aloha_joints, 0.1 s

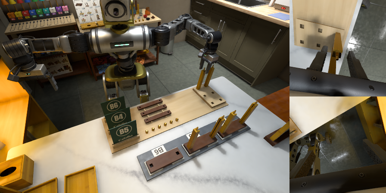R joints 109 103 -86 131 -78 110 -150, 249 -401 1032, 0 0 -100, 0 -100 0, 110. L joints 93 139 -91 130 -91 92 -84, 120 499 945, 0 0 -100, -96 -26 0, 46. Torso joints 400. Base. Camera 854 4 1512, -70 10 -71, 16 99 -1
[1.623, 2.427, -1.585, 2.267, -1.591, 1.609, -1.465, 0.41, 1.906, 1.795, -1.503, 2.278, -1.362, 1.918, -2.623, 1.00, 0.400, 0.000, 0.000, 0.000]

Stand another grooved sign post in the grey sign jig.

[1.650, 2.430, -1.725, 2.261, -1.686, 1.525, -1.467, 0.41, 1.892, 1.805, -1.519, 2.288, -1.381, 1.893, -2.630, 1.00, 0.408, 0.000, 0.000, 0.000]
